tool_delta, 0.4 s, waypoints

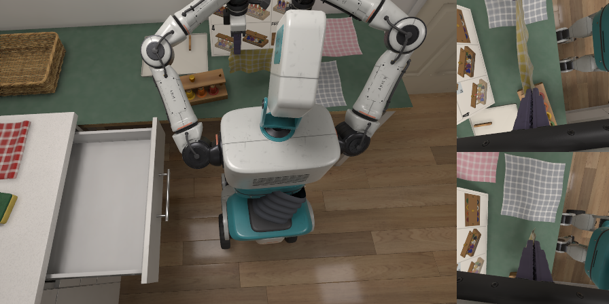R 214 751 744, -1 100 0, 2 0 -100, 2. L 19 752 740, 1 100 0, 3 0 -100, 2. Base. Camera 1002, -2 92 40, 100 2 0

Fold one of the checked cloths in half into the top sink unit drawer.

R500499497500500500498 L500499497500500499498 B500500500
